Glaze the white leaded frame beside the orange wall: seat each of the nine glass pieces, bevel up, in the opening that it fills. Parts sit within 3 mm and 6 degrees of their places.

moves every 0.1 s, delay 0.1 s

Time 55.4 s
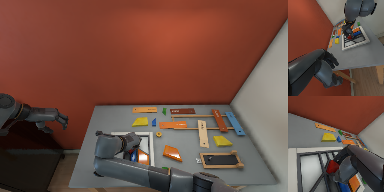C545 R484662326501600501575499566034t516520624i526570625m506571625r487542556e545616269 L400632333500600500411500454037t517480624i526426625m506426625r487460567e383594237

Rt500499500i500502500m500502500
Rt500499500i500503500m500503500
Rt500498500i500503500m500503500
Rt500495500i501506500m500506500r500499504
Rt501498500r500498506
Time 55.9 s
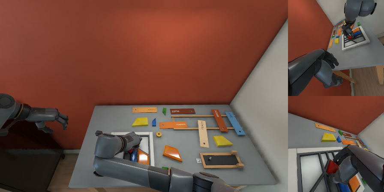C545 R484662326501600501575499566040t516517624i526573625m506574625r487542556e545616269 L400632333500600500411500454037t517480624i526426625m506426625r487460567e384594237

Rm500503500r500499508e506493514
Re511485527
Rr500500504e511480531
Re509478530
Re507475529
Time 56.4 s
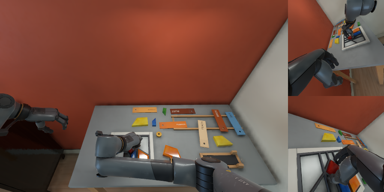C545 R483662326501600502575498566047t517515624i526578625m506578625r487540566e549610278 L400632333500600500411500454037t517480624i526426625m506426625r487460567e383594237

Rr500500501e504473529
Re502471528
Re499469526
Re496466524
Re493464523
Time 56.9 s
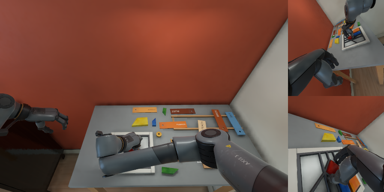C545 R483662326501600502575498566047t517515624i526578625m506578625r487540567e551595294 L400632333500600500411500454037t517480624i526426625m506426625r487460567e383594237

Re490463521
Re487462518
R500496500t500505500i500495500m500495500e488466513
R501490500e495477508
R503483502499502500500t500505500i500495500m500495500
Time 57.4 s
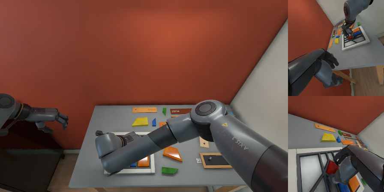C545 R484661326500600502575499566042t517517624i526576625m506576625r487540567e546576304 L400632333500600500411500454037t517480624i526426625m506426625r487460567e384594237

R508477509499505500500t500504499m500498499r500500499
R517478520500510500500t499500500m500499500r500499500
R526484533500516500500t500501500r500500501
R533491542499521500500r500500501e515496502
R538497547499524500500e511497501
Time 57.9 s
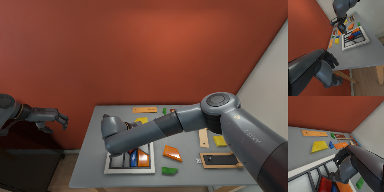C544 R490652334500600501584499554035t517521623i526573625m506573625r487540567e551570306 L400632333500600500411500454037t517480624i526426625m506426625r487460567e384594238

R540501550500526500500e505501500
R539508548500525500500e497506498
R534513542500521500500
R525514531501516500500
R515510520501510500500t500499500
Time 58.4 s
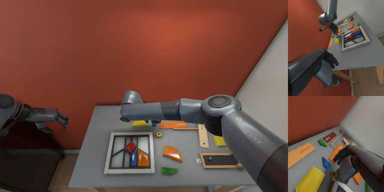C545 R511654359500600499599500512035t517522624i526573625m506573625r487540567e552572306 L400632333500600500411500454037t517480624i526426625m506426625r487460567e383594237

R506505509501504500500
hold
R500500499
hold
R501503500500500500500t500504500i499494500m500495500
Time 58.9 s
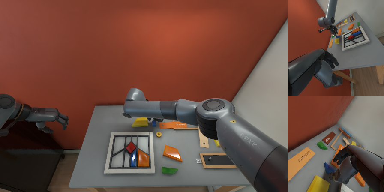C544 R515657365500600500600500502035t517521624i526573625m506573625r487540567e549575305 L400632333500600500411500454037t517480624i526426625m506426625r487460567e384594237

R501510500500501500500t500505500m500494500
R500515499500502500500t500505500i499494500m500494500
R500516499t500504500i499493500m500494500
R500514500t500504500i499494500m500494500
R500509500t500504500i499493500m500494500
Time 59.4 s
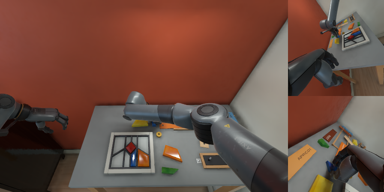C545 R515663364500600500600500500021t517526624i525564625m506564625r487540567e546578303 L400632333500600500411500454037t517480624i526426625m506426625r487460567e384594237

Rt500501500i500497499m500499499
Rt501506498i500495498m500497498r500500498
Rt501513496i500494497m500495497r500500497
Rt502515496i499492498m500494498r500500497
Ri499492498r500500497
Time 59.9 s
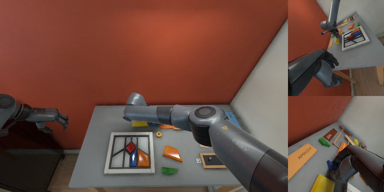C545 R515665365500600500600500500018t517527623i525562625m506562624r487540565e544579302 L400632333500600500411500454037t517480624i526426625m506426625r487460567e384594237

R500501500m500494498r500500497
Rr500500497
Rr500500497
hold
R500499500r500500497
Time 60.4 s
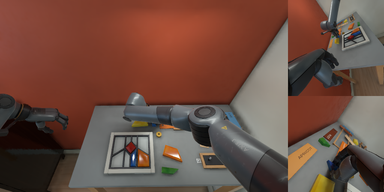C544 R515665365500600500600500500018t517528623i525562625m506562624r487540560e544579302 L400632333500600500411500454037t517480624i526426625m506426625r487460567e384594238

R500493500
R500485499500499500500
R498478498500495500500r500501499e517484508
R495475497500488500500e520480509
R493476494500481500500e523480508
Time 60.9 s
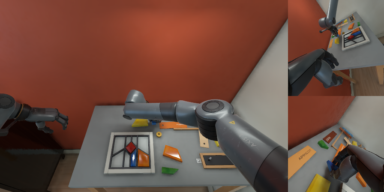C545 R515657364500600500600500506018t517527623i525562625m506562624r487541558e549575304 L400632333500600500411500454037t517480624i526426625m506426625r487460567e384594237

R491480492500475500500r500501499e524481506
R489486491500472500500e521483504
R488491490500470500500
R488496490500469500500
R488499491499469500500
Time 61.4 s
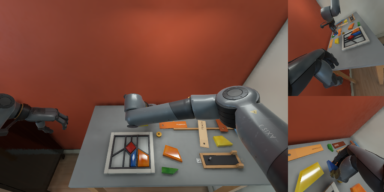C545 R509649359500600501584500554018t517527623i525562625m506562624r487542557e560566307 L400632333500600500411500454037t517480624i526426625m506426625r487460567e383594237

R488500491499470500500e514489500
R488500491500470501500e514487500
R487500490500469501500e513487500
R487499490500469500500
R488500490500470500500
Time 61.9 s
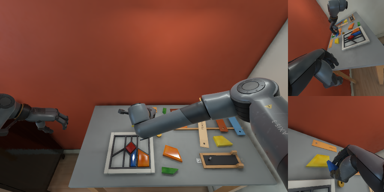C545 R502649355500600500546500589018t517527623i525562625m506562624r487542557e568559307 L400632333500600500411500454037t517480624i526426625m506426625r487460567e384594237

R488500491500470501500
R488500491500469501500e512490498
R488499491500469500500e510490498
R487499491500470500500e508492498
R488500491499470501500e508491498
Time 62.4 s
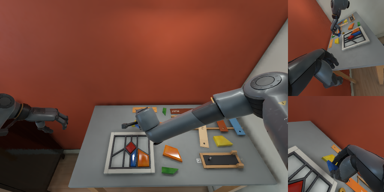C545 R495649349501600500483500599018t517527623i525562625m506562624r487542557e574555306 L400632333500600500411500454037t517480624i526426625m506426625r487460567e383594237

R488500491499469501500e505490499
R488500491500469501500e502491500
R488499492500470500500
R488500491500470500500
R487499491500470501500
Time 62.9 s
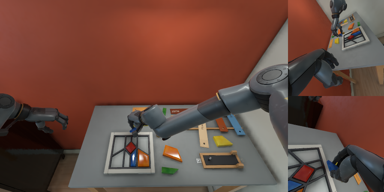C545 R488649344501600500432500573018t517527623i525562625m506562624r487542557e576550306 L400632333500600500411500454037t517480624i526426625m506426625r487460567e383594237

R488501491499470501500
R488502491499469500500
R487506491500470500500
R487510491500471500500
R489513492499474500500
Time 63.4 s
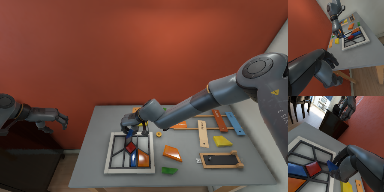C545 R482651340500600500404500529018t517527623i525562625m506562624r487542557e567544308 L400632333500600500411500454037t517480624i526426625m506426625r487460567e383594237

R492512494499481500500
R496510496500488501500
R499505498
hold
hold
